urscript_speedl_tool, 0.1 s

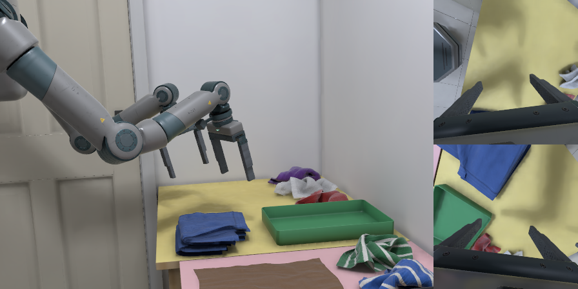R 45 353 1503, 21 97 14, -56 0 83, 127. L -112 363 1660, 24 97 0, 80 -20 56, 127. Base. Camera 1267, -1 17 99, 100 5 0

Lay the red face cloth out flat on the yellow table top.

speedl(in_tool([-0.008, -0.004, 0.009, 0.00, 0.00, 0.00]), a=5) # right
rq_move(3) # right
speedl(in_tool([-0.003, 0.005, 0.006, 0.00, 0.00, 0.00]), a=5) # left
rq_move(3) # left
set_base([0.154, 0.011, 0.01])
